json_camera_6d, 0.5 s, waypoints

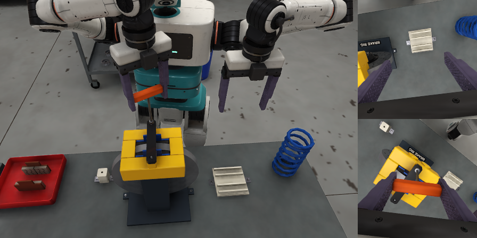R -81 -53 643, 1 68 73, 85 -38 35, 83. L 179 -38 686, 0 69 73, 100 -6 5, 108. Base. Camera 1641, 0 -69 -73
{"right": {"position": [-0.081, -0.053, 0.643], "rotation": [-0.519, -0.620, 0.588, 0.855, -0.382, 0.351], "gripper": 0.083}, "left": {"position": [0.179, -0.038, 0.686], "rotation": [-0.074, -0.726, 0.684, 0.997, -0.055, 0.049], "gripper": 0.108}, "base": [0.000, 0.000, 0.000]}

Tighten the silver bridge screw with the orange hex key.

{"right": {"position": [-0.081, -0.047, 0.649], "rotation": [-0.535, -0.613, 0.582, 0.845, -0.393, 0.362], "gripper": 0.073}, "left": {"position": [0.179, -0.038, 0.686], "rotation": [-0.075, -0.725, 0.684, 0.997, -0.055, 0.050], "gripper": 0.108}, "base": [0.000, 0.000, 0.000]}
